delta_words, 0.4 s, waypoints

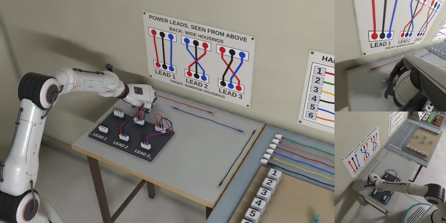R -180 1239 1537, -5 92 40, 99 -1 14, 0, tips 25 55 154, 28 74 157, 9 62 92, -14 58 82, -30 58 74. Base. Camera 2030, -4 64 77, 100 6 0

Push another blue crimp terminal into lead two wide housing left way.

R left 4 up 75 near 17 tipnear 6 ccw 2 tipright 3t501504498i500496498m500502498r499502498l500501499
